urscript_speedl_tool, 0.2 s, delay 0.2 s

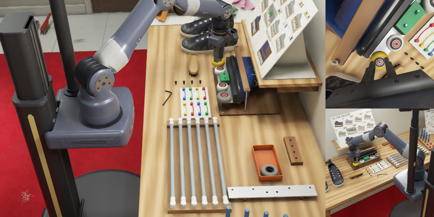R 201 1056 1635, -1 100 0, -57 -1 -82, 29. Base. Camera 1144, -2 63 78, 100 4 0

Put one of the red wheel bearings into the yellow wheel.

speedl(in_tool([-0.001, 0.000, -0.026, 0.00, 0.00, 0.00]), a=5)
rq_move(186)
set_base([0.000, 0.000, 0.00])
